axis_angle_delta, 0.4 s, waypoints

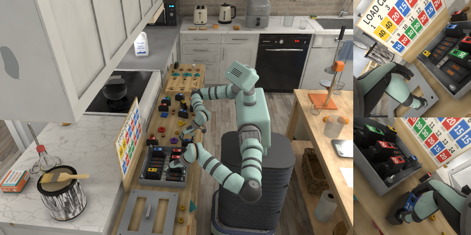R 404 1 894, 0 0 -100, 99 16 0, 43, tips 13 12 104, 18 67 105, 3 68 105. L 420 373 992, 0 0 -100, -100 -1 0, 60, tips 13 -3 104, 17 -75 105, 3 -75 105. Base. Camera 249 1287 2012, 13 -80 -58, -99 -14 -4

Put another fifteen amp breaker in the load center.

right position: 0.2 0.7 6.5; rotation: 0.09 -0.09 -0.99 0.5; gripper: 2.8; thumb: 0.1 2.2 -0.4; index: -0.1 -1.3 -0.2; middle: 0.0 -0.8 -0.1
left position: 0.0 0.0 0.0; gripper: 6.1; thumb: -0.1 0.0 0.0; index: 0.0 0.0 0.0; middle: 0.0 0.0 0.0
base: 0.0 0.0 0.0
